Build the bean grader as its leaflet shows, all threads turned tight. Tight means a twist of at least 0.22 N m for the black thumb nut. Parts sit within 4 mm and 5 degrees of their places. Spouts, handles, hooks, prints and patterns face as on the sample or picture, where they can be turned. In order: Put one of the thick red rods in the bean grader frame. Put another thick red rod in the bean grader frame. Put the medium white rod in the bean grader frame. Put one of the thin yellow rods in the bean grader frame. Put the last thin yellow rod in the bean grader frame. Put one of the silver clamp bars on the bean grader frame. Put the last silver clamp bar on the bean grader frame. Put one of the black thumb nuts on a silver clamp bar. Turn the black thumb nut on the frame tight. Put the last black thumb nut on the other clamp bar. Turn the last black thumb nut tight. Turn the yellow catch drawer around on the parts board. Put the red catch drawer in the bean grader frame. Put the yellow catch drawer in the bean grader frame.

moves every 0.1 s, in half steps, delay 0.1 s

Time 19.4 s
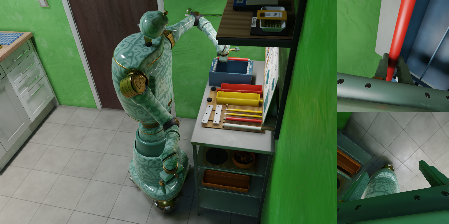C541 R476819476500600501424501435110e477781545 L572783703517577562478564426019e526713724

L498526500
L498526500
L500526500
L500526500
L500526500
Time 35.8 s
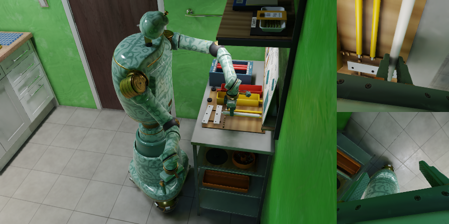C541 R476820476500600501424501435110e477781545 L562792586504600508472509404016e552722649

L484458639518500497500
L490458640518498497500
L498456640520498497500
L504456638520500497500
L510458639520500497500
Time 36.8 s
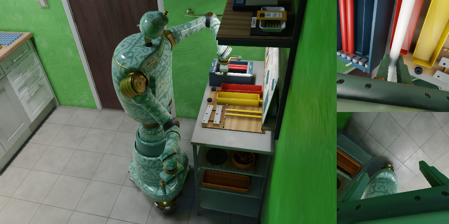C541 R476819476500600501424501435110e477781545 L565774653511593535474537411016e543704702

L513510645520498497500e444528590
L512520635518498495500e442532579
L510526623516500495500e443530567
L508524594514500497500
L505518566510500496500
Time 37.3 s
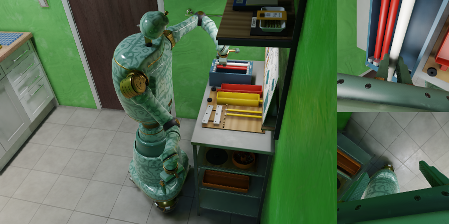C541 R476819476500600501424501435110e477780545 L568779687514586549476550417016e530711721

L502510534506500498500
hold
hold
hold
L500512500
L500524500
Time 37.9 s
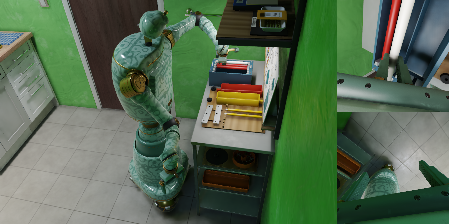C541 R476819476500600501424501435110e477780545 L568781689514586550476552418016e528712723

L500530500
L498528500
L498526500498500500500
L498526500
L500526500
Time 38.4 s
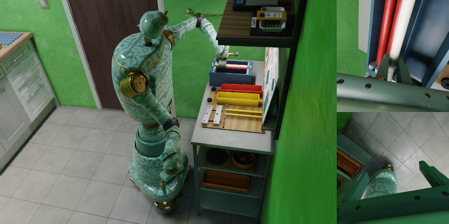C541 R476819476500600501424501435110e477780545 L568788689514586550476551418016e529715722

L500526500
L500524500
L498524500
L498514500500500500500
hold
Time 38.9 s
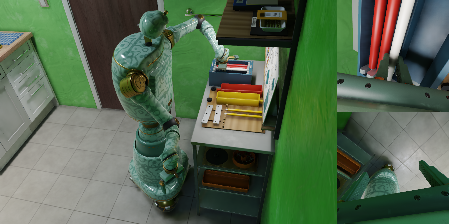C541 R476819476500600501424501435110e477780545 L568794689514586550476551418016e530717720

hold
hold
hold
L500500500500500500510
L500500500500500500505
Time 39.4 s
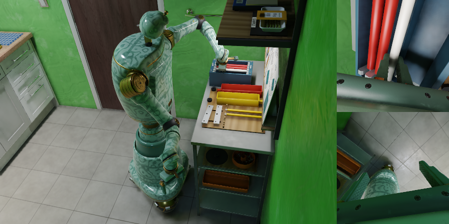C541 R476819476500600501424501435110e477780545 L568794689514586549476551418016e530717720

L500500504
hold
L498490498
L496474490
L495460484
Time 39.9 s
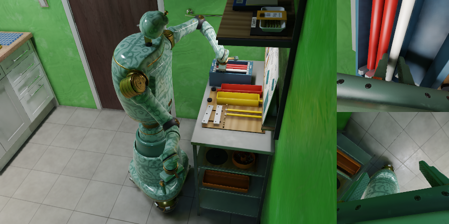C541 R476819476500600501424501435110e477780545 L568793689514586550476551418021e530716720

L495454486
L496458490
L498462490
L501464470496500502500
L501466434488500503500
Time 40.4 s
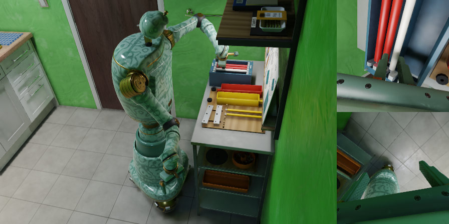C541 R476819476500600501424501435110e477780545 L567782684513586548476550417021e531712720

L503470398482498505500
L502480372478498505500
L502496362476500507500
L502518358476500507500
L502532360476500507500
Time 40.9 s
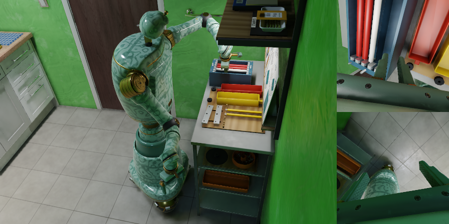C541 R476819476500600501424500435110e477780545 L568779653508594532475533409021e544709702

L502542362474498507500
L502544362474498505500
L502544362474500505500
L500542364474500505508
L502538372476500505500
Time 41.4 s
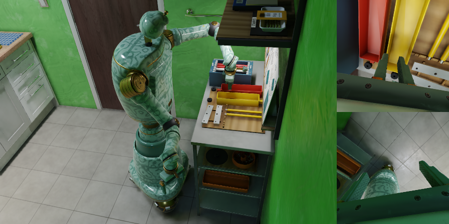C541 R476819476500600501424500435110e477780545 L569789621503599513474514404021e552717680

L501530394480500503500
L502522422484500501500
L502514454490500502500
L501506482
L500502496
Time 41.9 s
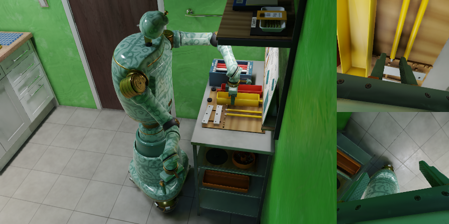C541 R476819476500600501424501435110e477780545 L569795600500600501475501403029e553723668

hold
hold
hold
L506510500
L512524499
L520542495500498500500
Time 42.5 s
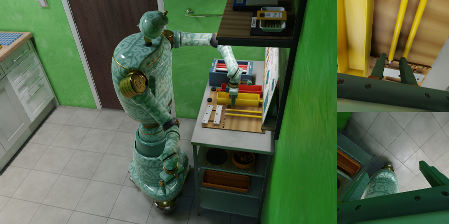C541 R476819476500600501424501435110e477780545 L571798599500600500475500403029e553725667

L522556493
L516556495
L508548498
L502536500
L500528500
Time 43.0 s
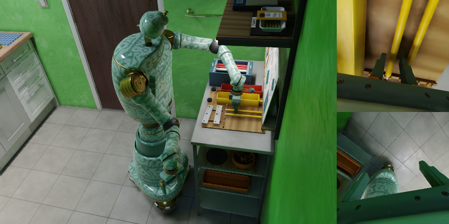C541 R476819476500600501424501435110e477780545 L574810598500600500476500403029e552733663

L500516500
hold
hold
L500498502500500500479
hold
